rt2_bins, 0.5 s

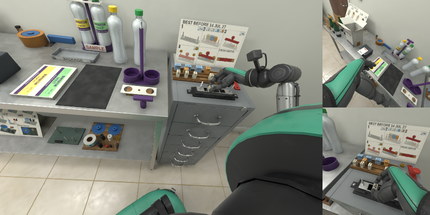R 380 -460 901, 31 43 -85, 83 -56 2, 5, tips 15 33 124, 15 63 125, 7 45 63, -10 43 55, -22 42 51. L 491 172 1191, 11 -72 -68, -88 -38 27, 96, tips 15 12 123, 21 -106 124, 4 -106 125, -13 -107 122, -28 -104 102. Base. Head -31 40. Camera 159 -44 1222, 51 -39 -76, -50 -86 10

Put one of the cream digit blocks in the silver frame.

0 128 128 128 128 128 128 225 127 112 133 126 143 132 128 128 128 128 128 128 128 128 128 128 128 128 128 128 128 0 128 128 128 128 128 128 128 128 128 128 128 128 128 128 128 128 128 128 128 128
